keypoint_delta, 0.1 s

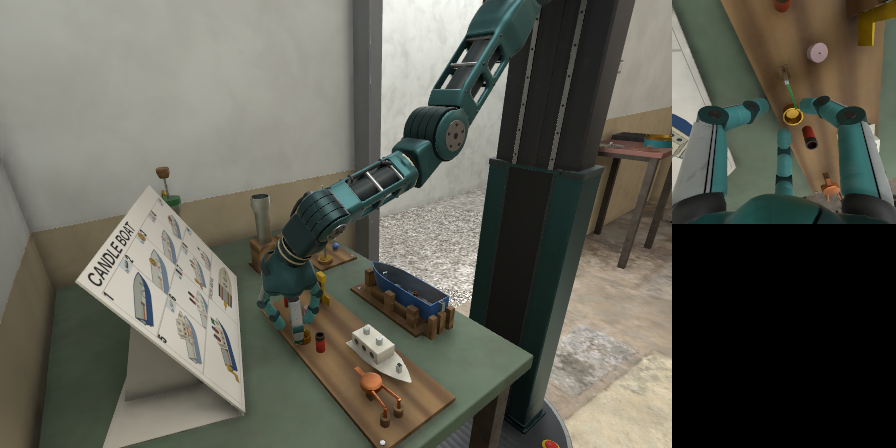R -90 419 537, 1 100 6, 96 0 -27, 43, tips 0 -30 152, 26 15 153, -26 15 153. Base. Camera 460, -1 38 93, 100 3 0

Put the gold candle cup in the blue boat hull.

R500510499495500502504500500t500499501i500500500m500500500 B500500500
